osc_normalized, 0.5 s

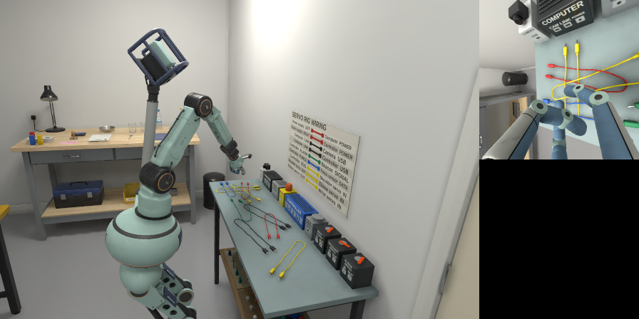R 456 385 143, 42 46 -78, -49 -62 -62, 26, tips 0 28 103, 15 9 147, -15 9 147. Base. Camera 4 -1278 795, 24 92 -32, 97 -25 3

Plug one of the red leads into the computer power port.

[0.099, 0.374, -0.492, -0.011, 0.052, 0.490, 0.64, 0.000, 0.000, 0.000, 0.000, 0.000, 0.000, 0.000, 0.000, 0.000, 0.000, 0.000, 0.000]
